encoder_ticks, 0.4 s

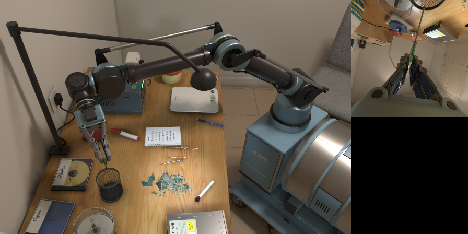R joints -69 55 92 68 95 87, 379 950 249, -90 26 -35, -28 -96 -1, 10. Camera -224 1198 1011, 53 -48 -70, -67 -74 0
1267,2670,3089,2827,3124,3043,10

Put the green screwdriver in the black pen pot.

1269,2672,3111,2830,3123,3044,6
